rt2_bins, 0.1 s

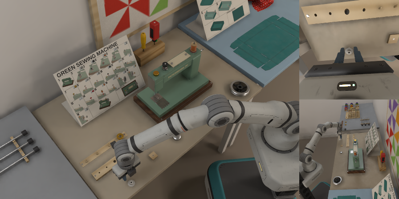R 758 99 826, -1 0 -100, -82 -58 1, 29. Base. Camera 722 653 2079, -6 -61 -79, -100 10 0

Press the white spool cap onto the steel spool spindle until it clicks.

0 126 132 122 128 128 128 187 128 128 128
